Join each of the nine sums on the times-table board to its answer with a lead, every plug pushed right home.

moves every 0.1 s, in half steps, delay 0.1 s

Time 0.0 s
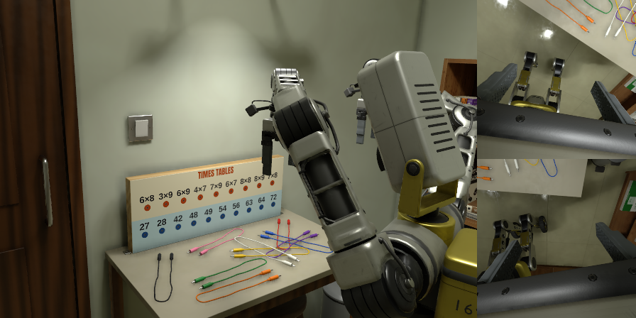C514 R603562569500600500561500579110e657541534 L529569503500600500561500579110e529529432

hold
B500500504
B500500514
B500500520
B500500516
B502500510
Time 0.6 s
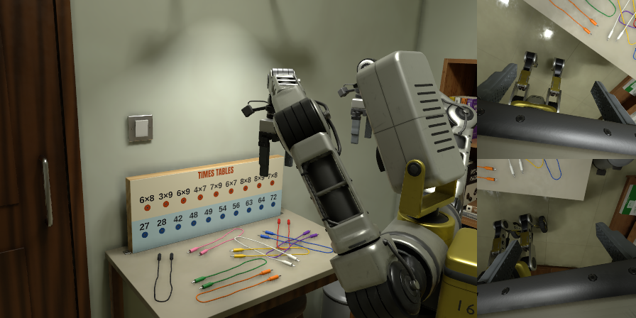C514 R597562569500600500557500582110e652541536 L526569499500600500557500582110e530529429

B509500515
B517500529
R494502502 B526501544
L494502499 B533502556
R496500500 B538502565
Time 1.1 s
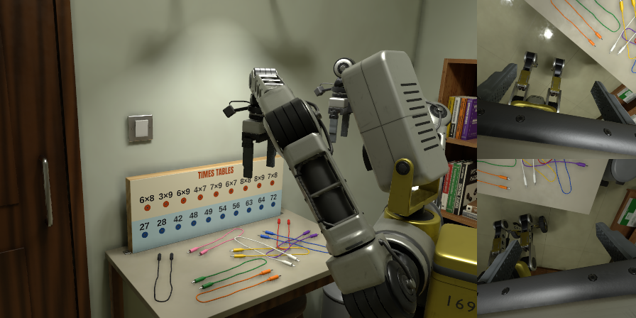C514 R572562573500600500547500589110e631541547 L510569495500600500547500588110e522529425

B541503571
B542503574
R498500497 B542503573
B540502569
B536502563
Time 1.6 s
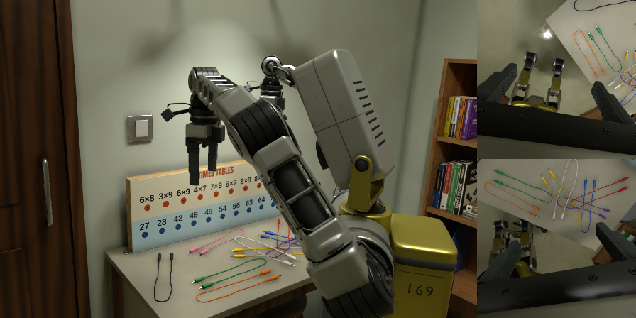C514 R516563570500600500521500598110e579541560 L477570478500600500522500598110e507529414

R503498501 B530502553
B523502540
B515501526
R504500502 B506500512
R507500503 L504498502
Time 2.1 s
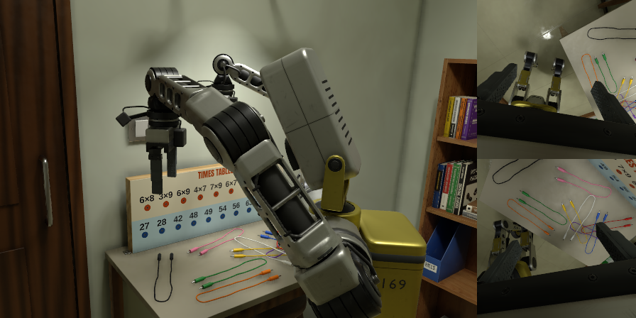C514 R489562562500600500508500600110e553541562 L462570466500600500508500600110e501529407

L504498502
hold
hold
hold
R500500500
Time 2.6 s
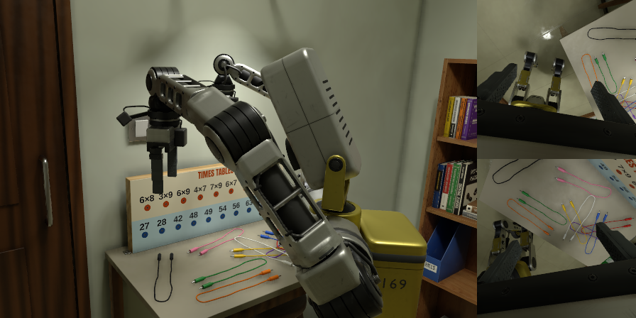C514 R490562563500600500508500600110e554541562 L463569467500600500509500600110e501529407

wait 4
R500494500e500494500 L500494500e500494500
R500482500e500482500 L500480500e500480500
R500466500e500466500 L500466500e500466500
R500454500e499456498 L500456500e500458500
R500446500e497450495 L500446500e500456504
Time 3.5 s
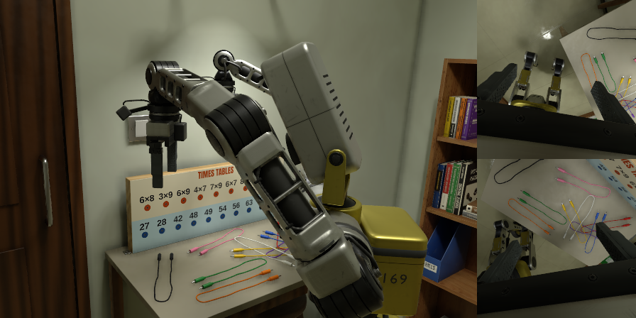C514 R490557563500600500508500600110e554534562 L463564467500600500508500600110e501523408

R500448500e498452497 L500448500e500458504
R500454500e499456498 L500456500e501458502
R500460500e500460500 L500460500e500458500
R500462500e501460502 L500460500e500458500
R500460500e500458500 L500458500e500458500
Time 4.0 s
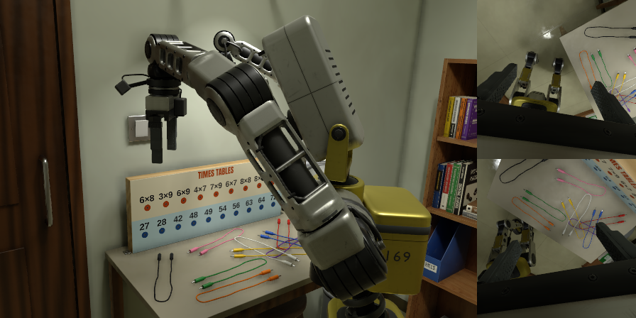C514 R490544563500600500508500600110e554522561 L463551467500600500509500600110e502512408

R500460500e500460500 L500460500e499458498
R500458500e500460500 L500460500e499458498
R500460500e500460500 L500460500e500458500
R500464500e501460502 L500464500e499460498
R500472500e503466505 L500472500e498460497
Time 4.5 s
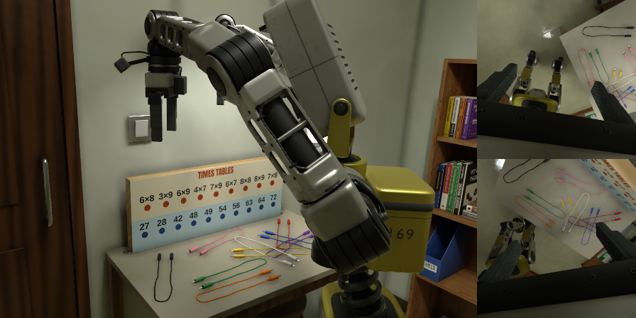C514 R490533563500600500508500600110e554511561 L463540467500600500509500600110e502501408

R500486500e503480505 L500486500e498474497
hold
hold
hold
hold
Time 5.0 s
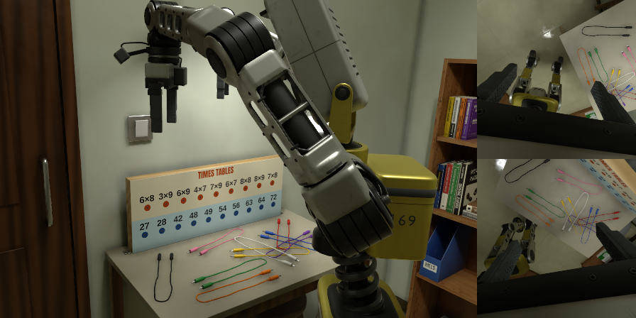C514 R490531563500600500508500600110e554509562 L463538467500600500508500600110e501497407

hold
R497500499
R493506497497502502500
R488512493493504504500
R481520489490506507500
R473526484487510509500
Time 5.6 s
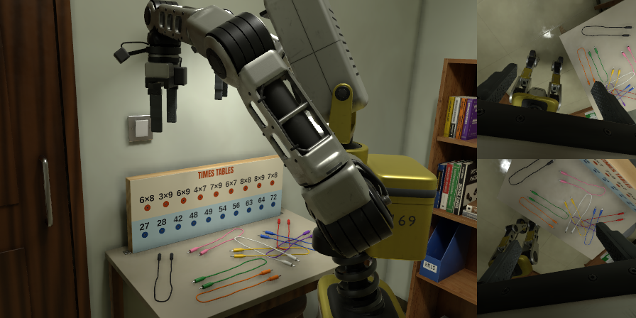C514 R488533561497600496511505599110e554510563 L463538467500600500509500600110e501497407

R467532478482514509500
R463538472476516511500
R458542465470520512500e493538526
R456542457464524511500e494546528
R453542449459528510500
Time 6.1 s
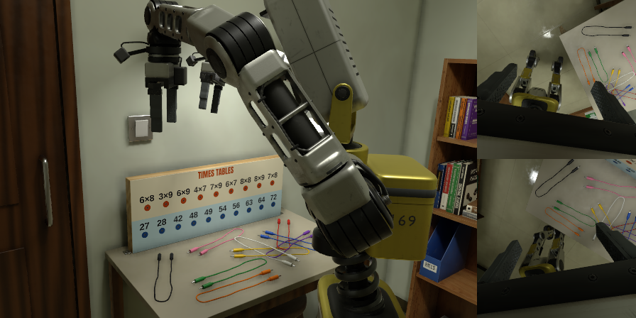C514 R477543553485595474526529592110e552519569 L463538467500600500508500600110e501497407

R453538442452532510500
R453532438444536505500
R454526437438540500500e499564527
R455518434430544495500e503572527
R459506436424546489500e508576523
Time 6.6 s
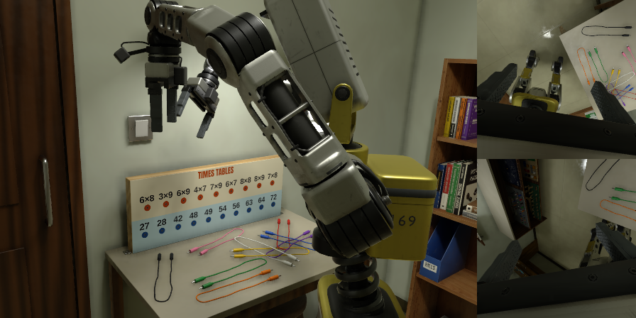C514 R465551537466571438551569551110e552534575 L463538467500600500509500600110e501497407

R460494442417548482500e510578520 L500500500
R462486453408550476500
R465480468401550469500
R469474485395548463500
R472474504391544456500e526592500
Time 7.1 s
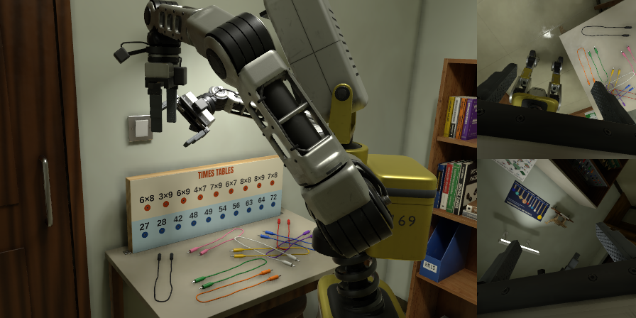C514 R455548526442517420571558461110e556555579 L463538467500600500509500600110e501498407

R475478523384540453500e532588494
R479490545379538449500
R484504563375534447500
R491518575371532448500
R499538584369530449500
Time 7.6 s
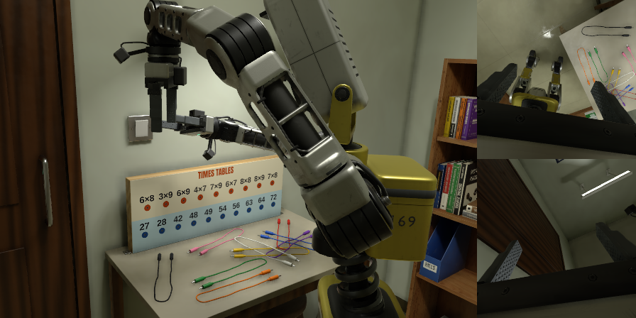C514 R450547539415474454553452430110e566578575 L463538467500600500509500600110e501498408

R509560587367528453500
R519582585366528455500e552576452
R533600576367530460500e556566447
R547612565369532463500e557556444
R557622551371534467500e556550440
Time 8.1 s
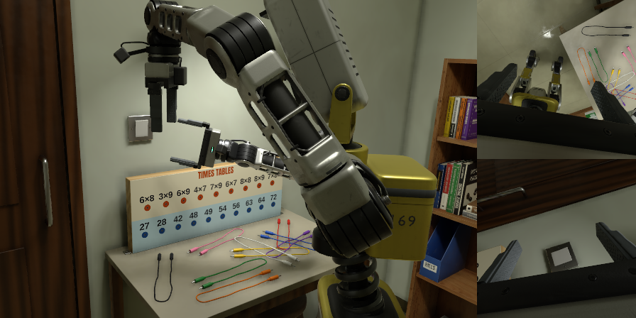C514 R457569560401488509514404525110e581596562 L463538467500600500509500600110e501498407

R570630538375538469500e555544434
R583626532384546472500e553542428
R592614538402550478500e548540424
R595596551427552483500e540536422
R593580563448550486500e531534423
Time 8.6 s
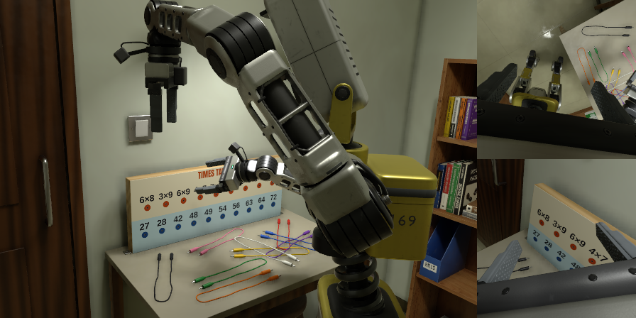C514 R480601570415533540526462589110e594607542 L463538467500600500508500600110e501498407

R593568566464546488500e519534423
R594566561468544487500e513530425
R594566546471542488500e510526427
R593564533474538489500e507522429
R591562522474534489500e504518433
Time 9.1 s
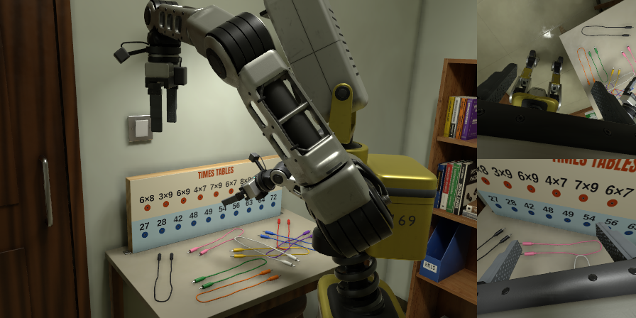C514 R505619584438556555558484580110e598614521 L463538467500600500508500600110e501498407

R586558511475530490500e500514438
R578556502476528492500e501510442
R571550495478526492500e498508449
R561544491478522492500e498504456
R553538490482518495500e498504463
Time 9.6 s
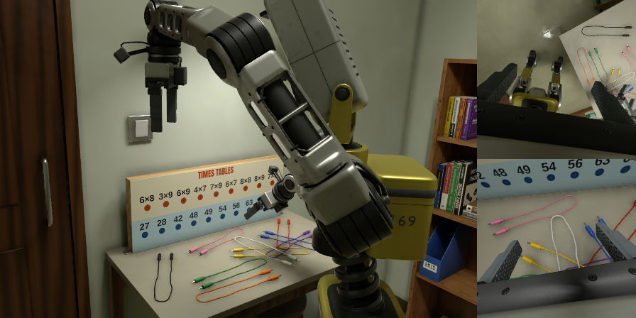C514 R525633584457572554575496566110e598617507 L463538467500600500509500600110e501497407

R546530490485514495500e498502468
R536524489488512496500e498502475
R525516491491508497500e498500482
R516512495
R508506497499502498500
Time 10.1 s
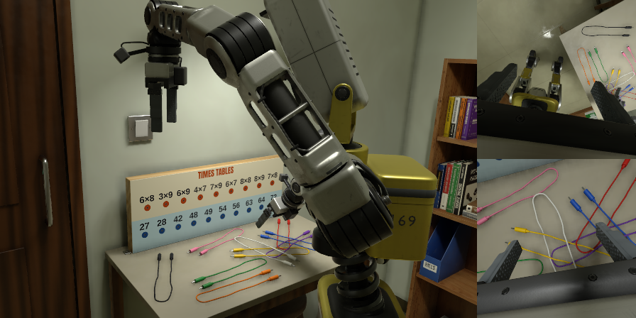C514 R534639581463579550581500559110e598617500 L463538467500600500509500600110e501497407

hold
hold
hold
R504504524497510499460
R510510553494520499460
R515516583493530497460
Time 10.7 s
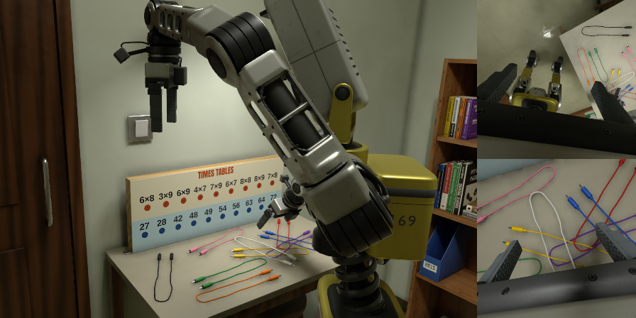C514 R535640584467579551584500554086e595619504 L463538467500600500509500600110e501497407

R521520603492538495460
R523522614491542497464
R523522614491544497500
R523522614491544497500
R524522611491542497500
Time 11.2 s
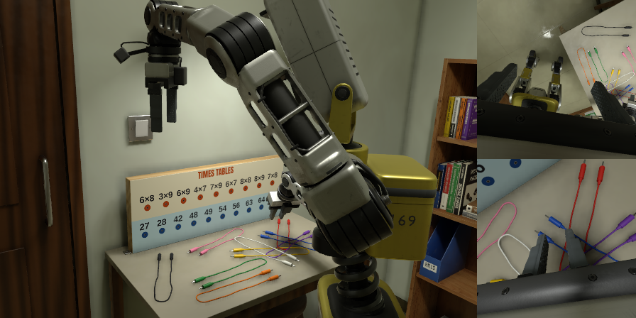C514 R541645612488585552598501521026e581622527 L463538467500600500509500600110e501497407

R522524607492540498500
R521528598493536500500
R516530576494526499500
R509530551497516499500
R505520526
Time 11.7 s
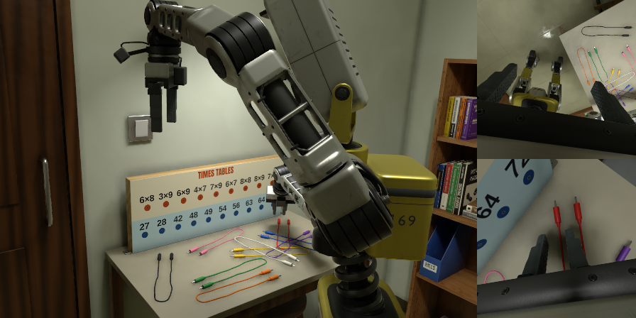C514 R546653637504588547600500491026e569616546 L463538467500600500509500600110e501497407

R503508508500502500500
R500502500
hold
hold
hold
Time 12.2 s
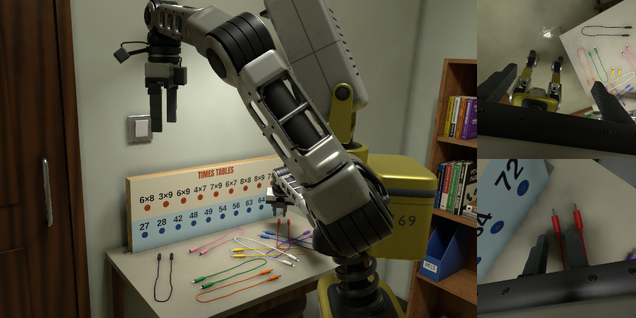C514 R546654639505588546599500489026e569616546 L463538467500600500509500600110e501497407

R501514509500500500497
R504530517
R504540521
R503540519
R503532515
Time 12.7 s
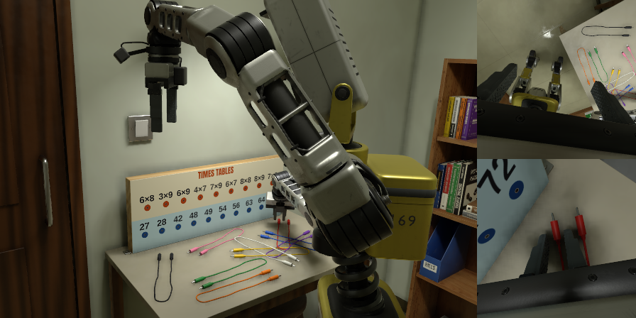C514 R547662642505589546599500489023e567615548 L463538467500600500509500600110e501497407

R501520509
R500510504
hold
hold
R500502500500498500477
hold
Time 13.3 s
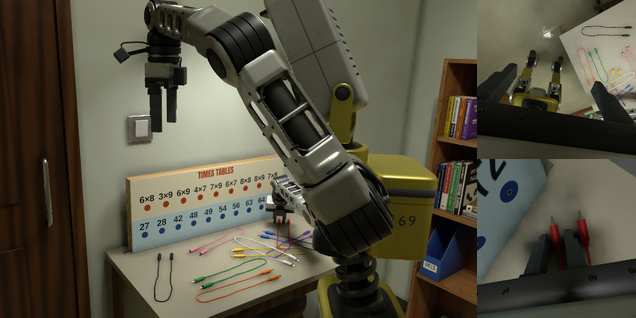C514 R547664644505588546599500489022e566615549 L463538467500600500509500600110e501497407

R498500501500500500500
hold
hold
hold
hold
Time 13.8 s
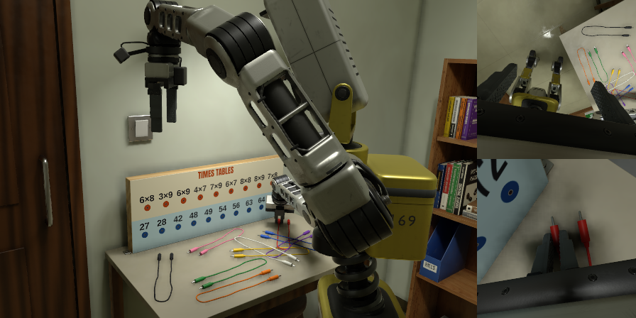C514 R547664644505588546599500489010e566615549 L463538467500600500509500600110e501497407

hold
R501492480500494500500
R501480461500486500500
R507462467500468500500
R514446484500450500500
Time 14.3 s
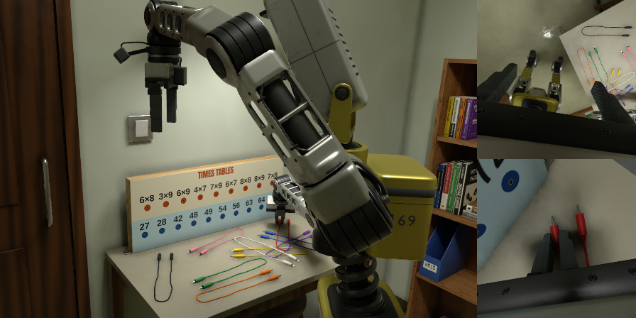C514 R547661639502588547600500497010e571617544 L463538467500600500509500600110e501497407

R519444500500440500500
R519446514500440500500
R510458527500440500500
R501476538500444500500
R490500540500464500500
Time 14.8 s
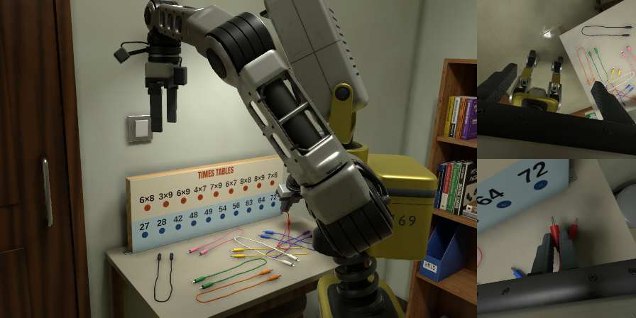C514 R551648641477588541588500548010e582607551 L463538467500600500509500600110e501497407

R482518535500484500500
R484518520
hold
hold
hold
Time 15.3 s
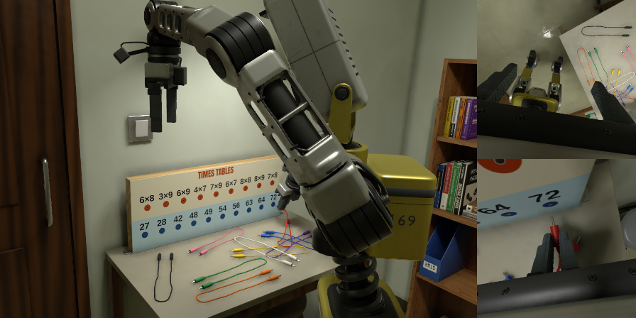C514 R548651647473588538581500558010e578604556 L463538467500600500509500600110e501497407

R495500508
R489500516
R485500521
R486500519
R488498518
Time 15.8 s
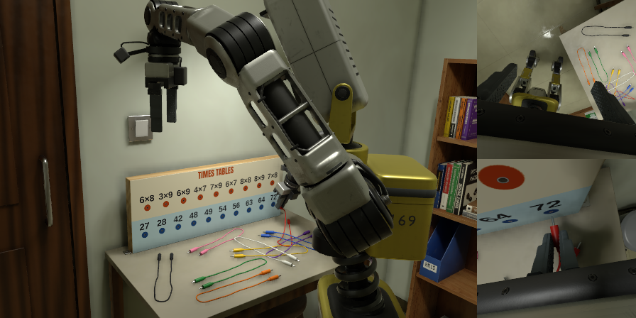C514 R546651651473588538581500558010e575602560 L463538467500600500509500600110e501497407

R491498515
hold
R497500507
hold
hold
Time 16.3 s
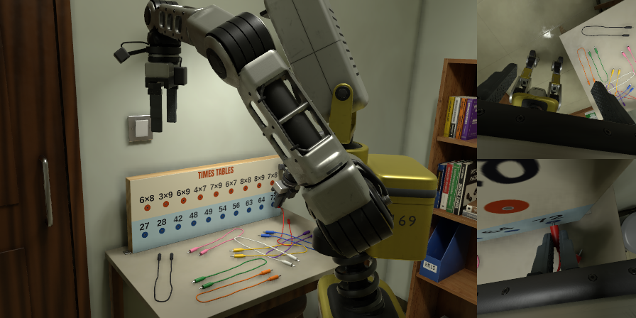C514 R545651653473589537581500558010e573600561 L463538467500600500509500600110e501497407

R491500513
R484500520
R481500526
R480500527
R481500529
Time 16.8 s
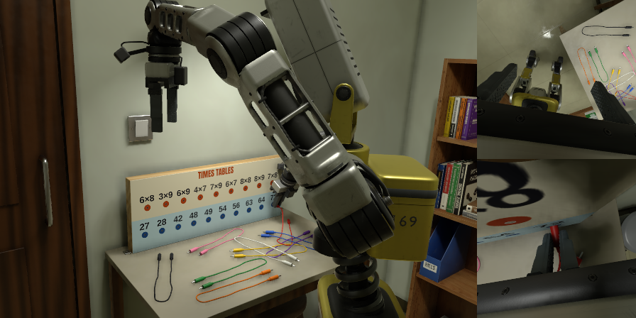C514 R544651654474590535581501558011e570597565 L464537466500600500509500600110e501497407

R483500525
R491498513
R500498500
R502498496
hold
